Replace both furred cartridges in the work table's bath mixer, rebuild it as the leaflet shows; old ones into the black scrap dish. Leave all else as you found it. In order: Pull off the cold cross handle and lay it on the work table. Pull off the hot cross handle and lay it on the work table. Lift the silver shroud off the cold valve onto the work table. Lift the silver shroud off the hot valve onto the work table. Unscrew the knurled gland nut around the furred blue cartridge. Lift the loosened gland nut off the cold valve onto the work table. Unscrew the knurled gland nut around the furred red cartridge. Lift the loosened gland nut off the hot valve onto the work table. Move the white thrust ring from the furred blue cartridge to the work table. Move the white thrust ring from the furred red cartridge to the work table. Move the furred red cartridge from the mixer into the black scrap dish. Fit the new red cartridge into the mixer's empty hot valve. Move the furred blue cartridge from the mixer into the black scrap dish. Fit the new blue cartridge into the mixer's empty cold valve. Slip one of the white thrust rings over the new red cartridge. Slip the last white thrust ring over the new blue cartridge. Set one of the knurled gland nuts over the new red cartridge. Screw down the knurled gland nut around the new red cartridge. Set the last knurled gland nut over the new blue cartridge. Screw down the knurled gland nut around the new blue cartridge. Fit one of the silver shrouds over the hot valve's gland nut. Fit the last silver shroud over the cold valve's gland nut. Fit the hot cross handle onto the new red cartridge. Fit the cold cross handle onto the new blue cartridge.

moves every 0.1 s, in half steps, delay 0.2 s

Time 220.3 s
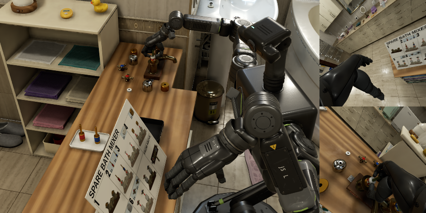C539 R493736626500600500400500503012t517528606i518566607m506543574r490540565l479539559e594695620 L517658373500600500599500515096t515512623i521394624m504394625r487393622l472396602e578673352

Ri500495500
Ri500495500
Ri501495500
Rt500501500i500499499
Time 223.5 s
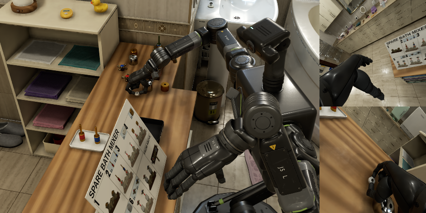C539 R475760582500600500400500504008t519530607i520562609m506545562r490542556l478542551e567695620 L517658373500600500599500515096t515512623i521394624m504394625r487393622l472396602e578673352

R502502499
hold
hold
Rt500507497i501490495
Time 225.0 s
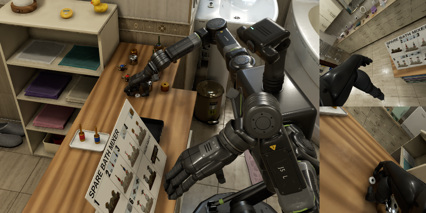C539 R475762582500600500400500504024t517520607i518574608m506543568r490541560l478542554e567696620 L517658373500600500599500515096t515512623i521394624m504394625r487393622l472396602e578673352

R500496500t500504499i500497500l501499502
R500484500t500508498i501492499m500500498r500500498l501500499
R500468500t501511497i502490497m500500497r500500497l501500498
R500442500m500500497
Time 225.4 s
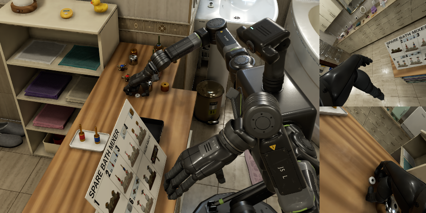C539 R475762582500600500400500504024t517521607i516576607m506544574r490540565l478540558e566696620 L517658373500600500599500515096t515512623i521394624m504394625r487393622l472396602e578673352

R502420503t500493502i500503502m500500503r500500502l500500502
R510422520t499490502r500500502l500499503
R520434542i499505502r500500502
R530444570r500500501e557500506
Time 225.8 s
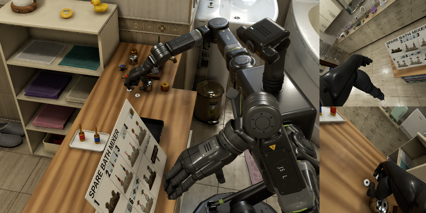C539 R475751582500600500400500504011t517530605i518568605m506544571r490540563l479540557e569695620 L517658373500600500599500515096t515512623i521394624m504394625r487393622l472396602e578673352

R536450588e565504503
R541452597e566504501
R541454597e557504499
R541454597
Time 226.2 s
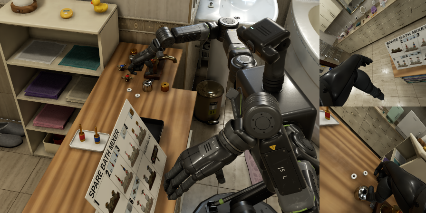C539 R481739596499600500400499504022t516521606i517573607m506544574r490540566l479539559e579694621 L517658373500600500599500515096t515512623i521394624m504394625r487393622l472396602e578673352

R539456593
R533464578
R525480562
R515510537
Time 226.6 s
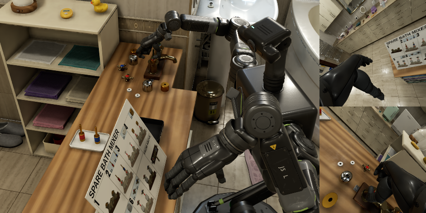C539 R489730616500600500400500504022t516521606i517573607m506544574r490540566l479539559e590695620 L517658373500600500599500515096t515512623i521394624m504394625r487393622l472396602e578673352

R507536519
R501542506
R500534500
R501518497
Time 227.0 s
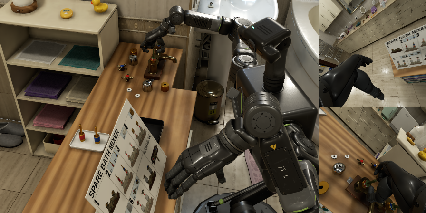C539 R493731626500600500400500504022t516521606i517573607m506544574r490540566l479539559e594695620 L517658373500600500599500515096t515512623i521394624m504394625r487393622l472396602e578673352

hold
hold
R499498498
hold
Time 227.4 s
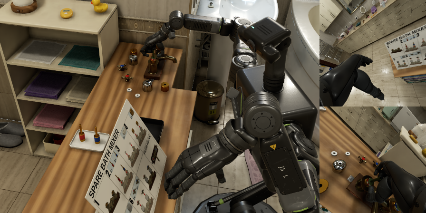C539 R493736626500600500400500504022t516521606i517573607m506544574r490540566l479539559e594695620 L517658373500600500599500515096t515512623i521394624m504394625r487393622l472396602e578673352

hold
R499504498t501505500i500495500
R499510498e500508500
R499514498
R499512498500498500500t500498500i500499500
Rt500501500i501496499m500500499r500501499l500500499
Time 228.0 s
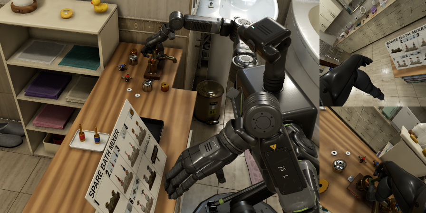C539 R493737626500600500400500504017t517525606i517569607m506544574r490540566l479539559e594695620 L517658373500600500599500515096t515512623i521394624m504394625r487393622l472396602e578673352

Ri500499500m499500500r500500501l501500500
Rt500503499i501496499m500500499r500501500
Rt500501500i500501500m500500501r500500501l500500501
hold
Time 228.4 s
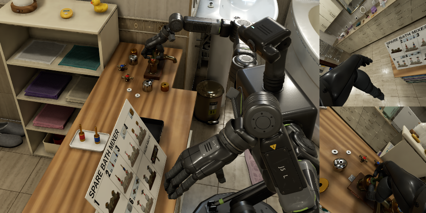C539 R493739626500600500400500503014t517526606i518566607m506544574r490540565l479539559e594696620 L517658373500600500599500515096t515512623i521394624m504394625r487393622l472396602e578673352

Rt500499501i499502501
Rt501502501i500498501
Rt500505500i500496500
Rt500505500i500495500
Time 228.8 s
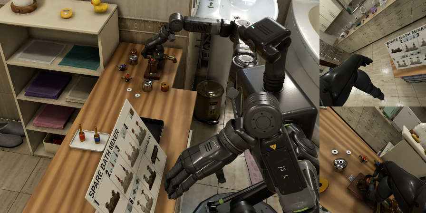C539 R493739626500600500400500503014t517527606i518567607m506544575r490540566l478539560e594696620 L517658373500600500599500515096t515512623i521394624m504394625r487393622l472396602e578673352

Rt500499499i501495500
Ri501495500
Rt500501499i500499499m500500499
Rt500506498i500498498m500500497r500500498l501501498
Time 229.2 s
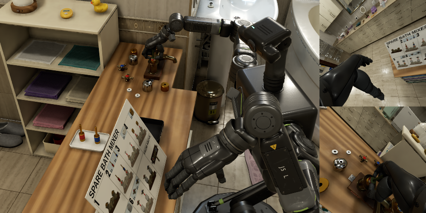C539 R493739626500600500400500503010t517529607i518563608m506544575r490540566l478539560e594696620 L517658373500600500599500515096t515512623i521394624m504394625r487393622l472396602e578673352

Rt501508497i501497497r500500497
Rt501506498i501495498m500500497r500500497l501500497
Rt501506498i501494498m500500497r500500497l501500497
R499496498m500500497r500500497
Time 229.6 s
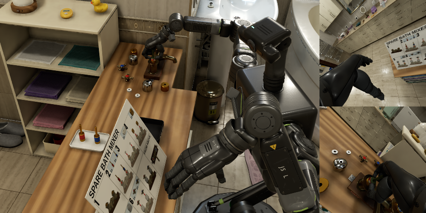C539 R493739626500600500400500503008t517530606i518562607m506544572r490540564l479540558e594696620 L517658373500600500599500515096t515512623i521394624m504394625r487393622l472396602e578673352

R499488498m500500497r500500497l500500498
R499478498i501493497m500500497r500500497l500500498
R499470498
R499464498m500500497r500501497l500501498
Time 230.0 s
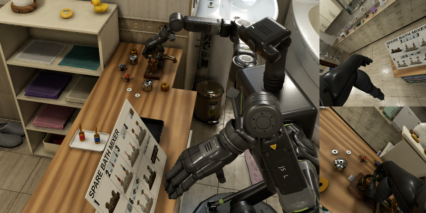C539 R493738626500600500400500503008t518530607i518562608m506544569r490540561l479540555e594696620 L517658373500600500599500515096t515512623i521394624m504394625r487393622l472396602e578673352

R499458498
R501452497m500500497l500501498
R499454487500498500500
R499462470500494500500m500501498r500501499l500501499
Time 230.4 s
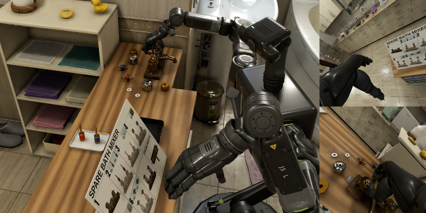C539 R493731626500600500400500503008t518530607i518562608m506544565r490541558l479540553e594695620 L517658373500600500599500515096t515512623i521394624m504394625r487393622l472396602e578673352

R498482445499488498500
R496500423499484498500e494506501
R494512404500480500500r499501499
R493516395500478500500
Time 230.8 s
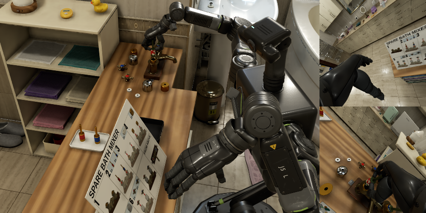C539 R493724620500600500400500499008t518530607i518562608m506545562r490541557l478541551e592695620 L517658373500600500599500515096t515512623i521394624m504394625r487393622l472396602e578673352

R496518391500476500500
R497516393500476500500
R496516395500478500500
R493516395498478501500e459500501
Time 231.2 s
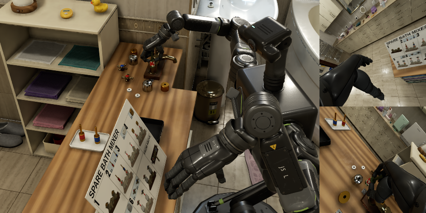C539 R492727598500600500401500483009t518530607i518562608m506545562r490542556l478542551e590695621 L517658373500600500599500515096t515512623i521394624m504394625r487393622l472396602e578673352

R495516394497476499500e453506503
R495514394499476498500
R495512394500476500500
R497518393500478500500
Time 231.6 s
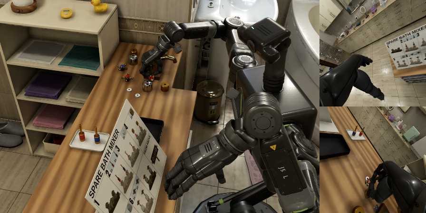C539 R491731576500600500406500467009t518530607i518562608m506545562r490542556l478542551e581695621 L517658373500600500599500515096t515512623i521394624m504394625r487393622l472396602e578673352

R497518393498478501500
R494516392498476501500
R496514395500476500500
R496514395500478500500
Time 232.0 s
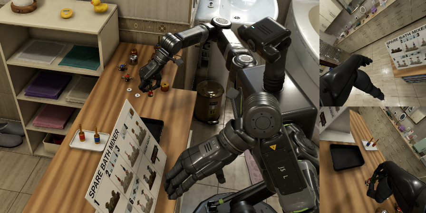C539 R490735553500600500413500451009t518530607i518562608m506545562r490542556l478542551e567694620 L517658373500600500599500515096t515512623i521394624m504394625r487393622l472396602e578673352

R495516394500478500500
R496516395498478501500
R497514404498478501500e419502457
R498512418498482501500
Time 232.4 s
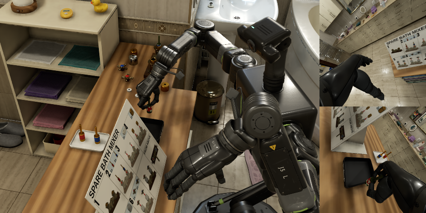C539 R489738531500600501422501437009t518530607i518562608m506545562r490542556l478542551e547695614 L517658373500600500599500515096t515512623i521394624m504394625r487393622l472396602e578673352

R499506443500488500500
R502504464500492500500
R501500486
hold
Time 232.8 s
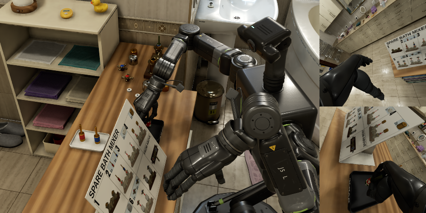C539 R488741513500600501431501427009t518530607i518562608m506545562r490542556l478542551e532696605 L516658373500600500599500515096t515512623i521394624m504394625r487393622l472396602e578673352

hold
hold
hold
hold
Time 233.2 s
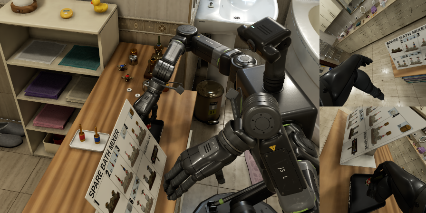C539 R488742511500600500432500426009t518530607i518562608m506545562r490542556l478542551e530696604 L516658373500600500599500515096t515512623i521394624m504394625r487393622l472396602e578673352

hold
R504498502
hold
R504498502
Rt499505498i501493496r500501500
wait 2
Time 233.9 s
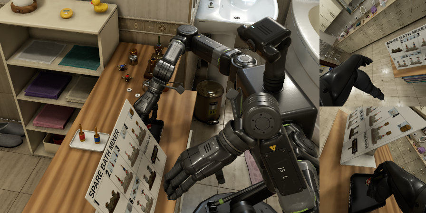C539 R489742511500600500432500426009t518530607i518562608m506545562r490542556l478542551e531696604 L517658373500600500599500515096t515512623i521394624m504394625r487393622l472396602e578673352

R500506504
R500516507
R498528513
R498532515
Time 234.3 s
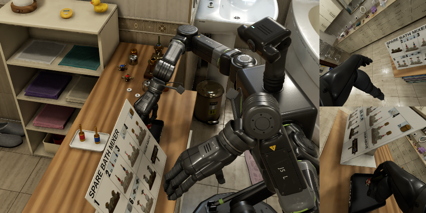C539 R489742511500600500432500426009t517530607i518562608m506545562r490543556l478542551e531696604 L516658373500600500599500515096t515512623i521394624m504394625r487393622l472396602e578673352

R499526514
R501514509
R502516503
R501522502
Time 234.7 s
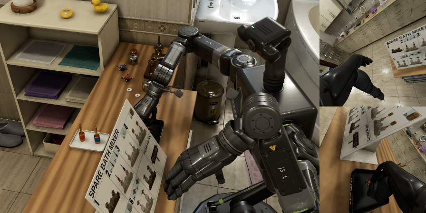C539 R488749514500600500432500426009t517530607i518562608m506545562r490543556l478542551e533699606 L516658373500600500599500515096t515512623i521394624m504394625r487393622l472396602e578673352

R501522502
R500514500
R502506499
hold
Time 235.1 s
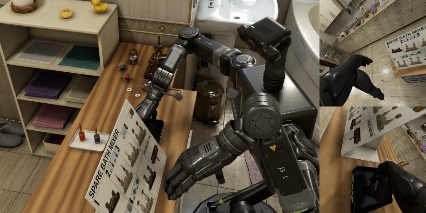C539 R488753515500600500432500426009t517530607i518562608m506545562r490543556l478542551e533700606 L516658373500600500599500515096t515512623i521394624m504394625r487393622l472396602e578673352

hold
Rt500502499i501496498
Rt501500500i500499500
Rt500499500i500501500
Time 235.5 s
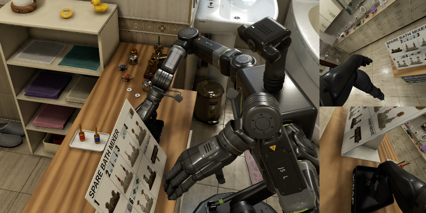C539 R488754514500600500432500426009t517530607i518562608m506545562r490543556l478542551e533701606 L517658373500600500599500515096t515512623i521394624m504394625r487393622l472396602e578673352

Rt500498500i500502500
Rt500497500i500502499
Rt499497501i499503500
Rt499492501i499508500m500499504r500498503l501498502
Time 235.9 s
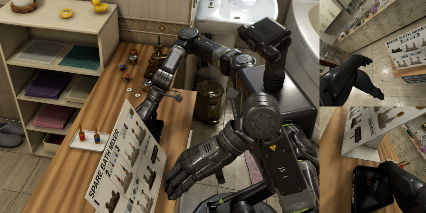C539 R488754514500600500432500426011t517528607i518564608m506545562r490543556l478542551e533701606 L517658373500600500599500515096t515512623i521394624m504394625r487393622l472396602e578673352

Ri499508500m500499506r500497504l501497503
Rt500496499m500500507r500500505l500499505
Rm500500506r500500504l500499503
Rm500500505r500500502l500500502
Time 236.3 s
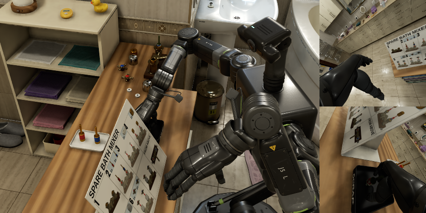C539 R488754514500600500432500426022t517521608i517572608m506544567r490540559l479539554e533701606 L517658373500600500599500515096t515512623i521394624m504394625r487393622l472396602e578673352

Rm500500504r500500502l500500502
R501492502r500500502l501500502
R501480502m500500501r500500502
R501456502r500500502l501500502
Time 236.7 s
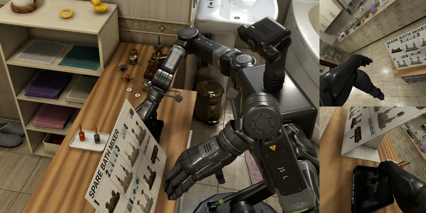C539 R488754514500600500432500426023t517521607i516573608m506544574r490541563l478539557e533701606 L517658373500600500599500515096t515512623i521394624m504394625r487393622l472396602e578673352

R502430499e498470501
R500416500r500499501l500500501
R497414499r500499501
R482434497
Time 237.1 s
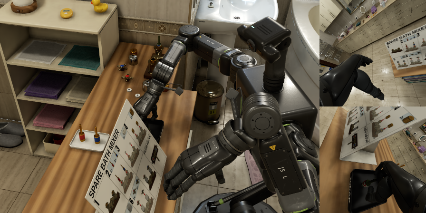C539 R488743514500600500432500426023t517521607i516573608m506544574r490541565l479539559e533697606 L516658373500600500599500515096t515512623i521394624m504394625r487393622l472396602e578673352

R456464496
R429488494
R407500488
R394504486e450500455
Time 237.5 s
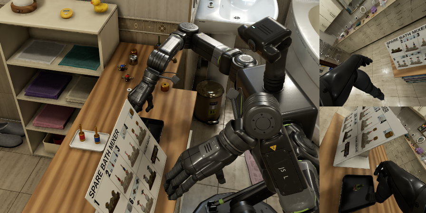C539 R481732514500600500432500426023t517521607i516573608m506544574r490540566l479539559e530693604 L517658373500600500599500515096t515512623i521394624m504394625r487393622l472396602e578673352

R392504487e450498451
R392502487e452502447
R392504487e450504439
R392504487e451504434
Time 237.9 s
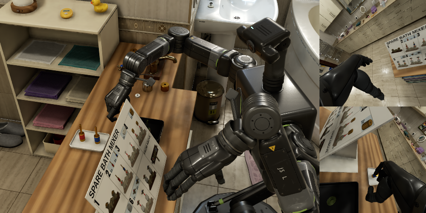C539 R459733510501600500432501426023t517521607i516573608m506544574r490540566l479539559e520693594 L516658373500600500599500515096t515512623i521394624m504394625r487393622l472396602e578673352

R393506489e452506426
R398504489499500503500e456506422
R405508489e460506417
R428512492
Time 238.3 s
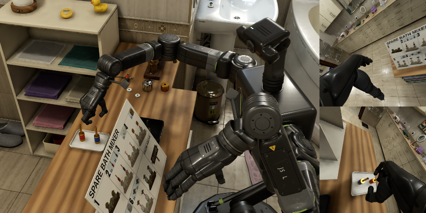C539 R436734507501600500432501426023t517521607i516573608m506544574r490540566l479539559e509694580 L516658373500600500599500515096t515512623i521394624m504394625r487393622l472396602e578673352

R459518497
R485516502
R496508505
hold
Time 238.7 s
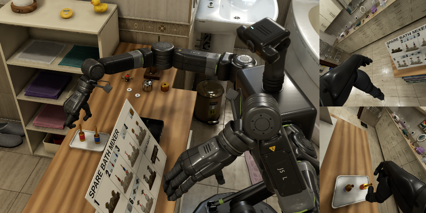C539 R423738505501600500433501426023t517521607i516573608m506544574r490540566l479539559e503695566 L516658373500600500599500515096t515512623i521394624m504394625r487393622l472396602e578673352

hold
hold
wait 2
R502504503t500503500i500497500
R501516506t500505500i500495500
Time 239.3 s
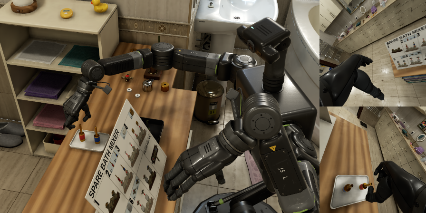C539 R422738505500600500432500426023t517521607i516573608m506544574r490540566l479539559e503696565 L516658373500600500599500515096t515512623i521394624m504394625r487393622l472396602e578673352

R499534510
R498548513t500503500i500497500
R499554510t500499499
R500552504t500502499i500496499m500500498r500500498l500501498
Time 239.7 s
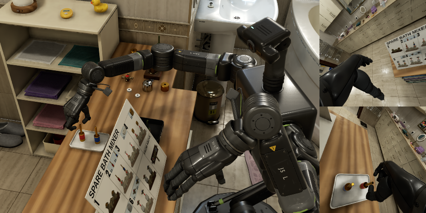C539 R422742506500600500432500426017t517525607i517569608m506544574r490540566l479539559e503698566 L517658373500600500599500515096t515512623i521394624m504394625r487393622l472396602e578673352

R501540502t500499500i500499500m500500501r500501500l501500500
R501526502t500501499i500498499m500499500r500501500
Rt501500500i500501500m500500501r500500501l500500501
hold
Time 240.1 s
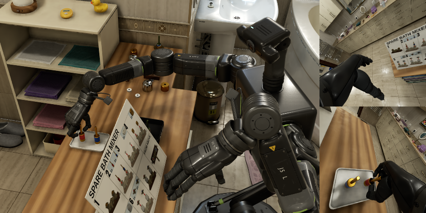C539 R422753507500600500432500426014t517526606i517566607m506544573r490540565l479539558e504704566 L516658373500600500599500515096t515512623i521394624m504394625r487393622l472396602e578673352

Rt500500501
R503498501
Rt500503500i500498500
Rt500505500i500496501
Ri500496501
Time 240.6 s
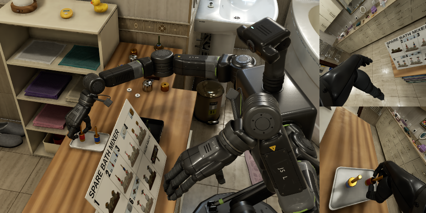C539 R422755507500600500432500426014t517526607i517567607m506544574r490540566l479539560e504705566 L517658373500600500599500515096t515512623i521394624m504394625r487393622l472396602e578673352

Rt500503500i500495500
Rt500498499i500499499
Rt500501498i500497498m500500499r500500499l500500499
Rt501504498i501495498m500500497r500500497l500500497
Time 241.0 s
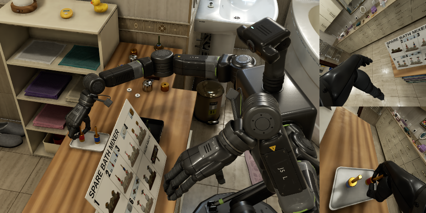C539 R422755507500600500432500426009t517530607i518563608m506544574r490540566l479539560e504705566 L516658373500600500599500515096t515512623i521394624m504394625r487393622l472396602e578673352

Rt501506498i501495498l501500497
R501494502m500500497r500500497
R501484502t500506498i501494498m500500497r500500497l501501498
R501470502m500500497l501501498e498480501
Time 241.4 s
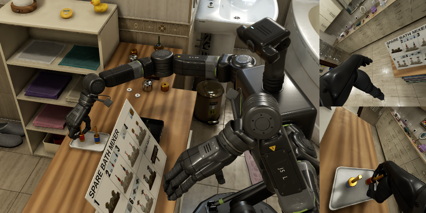C539 R422755507500600500432500426008t518530606i518562608m506544571r490540563l479539557e504705566 L516658373500600500599500515096t515512623i521394624m504394625r487393622l472396602e578673352

R506450506i501493497m500500497r500500497l500500498
R511440514500502500500m500500497l500500498
R524450537500508500500m500500497r500501497l500500498
R536468560500512500500
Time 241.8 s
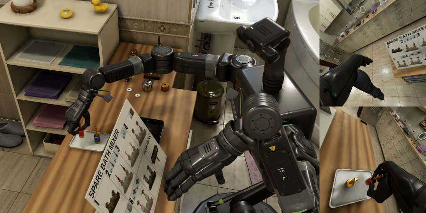C539 R422748508500600500432500426008t518531606i518563608m506544567r490540560l479540554e504701567 L516658373500600500599500515096t515512623i521394624m504394625r487393622l472396602e578673352

R549480583499516498500m500500497r500501498l500501498
R557482592499520498500
R559484595500520500500e563488590
R560484597500520500500m500501499r499501499l500501499e569486585
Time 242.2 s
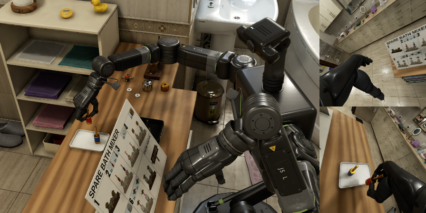C539 R430741521500600500425500434008t518531606i518563608m506544564r490541557l479541552e510698580 L516658373500600500599500515096t515512623i521394624m504394625r487393622l472396602e578673352

R559484595499520498500e570490575
R559484595499518498500e572492567
R559486595499518498500
R560484597500520500500
